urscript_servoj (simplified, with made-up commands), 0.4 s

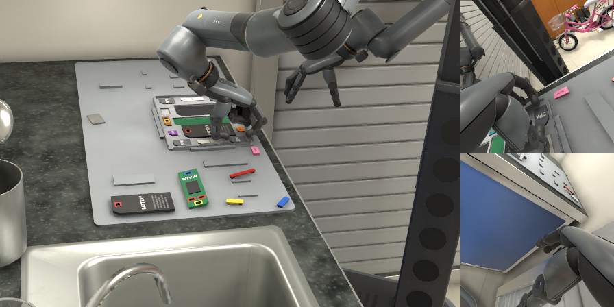R joints -40 35 -45 111 -45 -34 65, 231 -139 767, 0 0 -100, 98 17 0, 96, tips 17 -13 122, 29 106 123, 6 107 125, -18 107 121. L joints 8 60 -41 110 90 -86 -105, 301 255 833, -8 -1 -100, 76 64 -7, 19, tips 17 -22 108, 26 -69 110, 6 -45 63, -14 -43 56. Torso joints 781. Camera -101 1579 1546, 26 -84 -48, -94 -32 5
right: servoj([-0.6936, 0.6163, -0.7913, 1.9413, -0.7813, -0.5958, 1.1281])
right: rq_move(0)
right: set_thumb([0.017, -0.013, 0.122])
right: set_index([0.029, 0.106, 0.123])
right: set_middle([0.006, 0.107, 0.125])
right: set_ring([-0.018, 0.107, 0.121])
left: servoj([0.1335, 1.0462, -0.7123, 1.9157, 1.5646, -1.5012, -1.8407])
left: rq_move(205)
left: set_thumb([0.017, -0.022, 0.108])
left: set_index([0.026, -0.069, 0.110])
left: set_middle([0.006, -0.045, 0.063])
left: set_ring([-0.014, -0.043, 0.056])
set_torso([0.781])

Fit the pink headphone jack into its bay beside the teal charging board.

right: servoj([-0.6943, 0.6162, -0.7914, 1.9416, -0.7823, -0.5958, 1.1284])
right: set_index([0.029, 0.106, 0.124])
left: servoj([0.0017, 1.1867, -0.6423, 2.0818, 1.5690, -1.4274, -1.8548])
left: rq_move(206)
left: set_index([0.026, -0.070, 0.110])
left: set_middle([0.006, -0.044, 0.071])
left: set_ring([-0.014, -0.040, 0.065])
